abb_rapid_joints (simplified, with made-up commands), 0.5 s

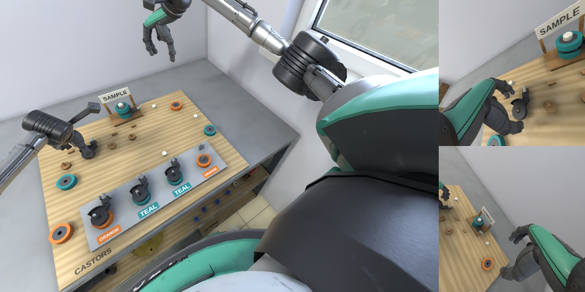R joints 77 39 -54 70 69 -70 -3, 660 -231 265, 0 0 -100, 91 42 1, 62, tips 15 8 124, 24 85 125, 6 85 126, -10 40 66, -22 39 60. L joints 56 23 -62 76 20 -73 67, 620 122 58, 1 0 -100, -95 -31 0, 62, tips 15 -8 124, 24 -85 125, 6 -85 126, -10 -40 66, -22 -39 59. Torso joints 290. Base. Camera 95 -44 555, 45 -36 -81, -58 -82 5
T_ROB_R: MoveAbsJ [76.6,39.0,-53.7,69.6,69.1,-70.1,-2.5], v10, fine, tool0;
T_ROB_R: g_MoveTo 62.2;
T_ROB_R: Set_thumb [14.7,8.0,124.4];
T_ROB_R: Set_index [23.7,85.0,125.3];
T_ROB_R: Set_middle [6.4,85.3,125.5];
T_ROB_R: Set_ring [-10.1,39.9,65.8];
T_ROB_R: Set_little [-21.6,38.9,59.6];
T_ROB_L: MoveAbsJ [56.0,23.4,-61.9,75.7,20.2,-73.2,66.6], v10, fine, tool0;
T_ROB_L: g_MoveTo 61.9;
T_ROB_L: Set_thumb [14.7,-8.5,124.3];
T_ROB_L: Set_index [24.0,-85.2,125.3];
T_ROB_L: Set_middle [5.8,-85.5,125.6];
T_ROB_L: Set_ring [-9.9,-40.2,65.8];
T_ROB_L: Set_little [-21.6,-39.4,59.4];
Set_torso [289.9];
Set_base [0.0,0.0,0.0];

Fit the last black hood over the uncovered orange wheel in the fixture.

T_ROB_R: g_MoveTo 62.4;
T_ROB_R: Set_thumb [14.6,8.1,124.4];
T_ROB_R: Set_index [23.7,84.7,125.3];
T_ROB_R: Set_middle [6.3,85.5,125.5];
T_ROB_R: Set_ring [-10.1,40.4,65.9];
T_ROB_R: Set_little [-21.4,38.9,59.7];
T_ROB_L: MoveAbsJ [54.7,22.9,-62.3,74.3,19.0,-71.3,67.3], v40, fine, tool0;
T_ROB_L: g_MoveTo 48.4;
T_ROB_L: Set_thumb [14.8,-15.6,124.3];
T_ROB_L: Set_index [24.0,-76.8,125.3];
T_ROB_L: Set_middle [6.5,-77.1,125.6];
T_ROB_L: Set_ring [-9.9,-40.2,66.0];
T_ROB_L: Set_little [-21.4,-39.5,59.4];
Set_base [-0.1,0.1,0.0];
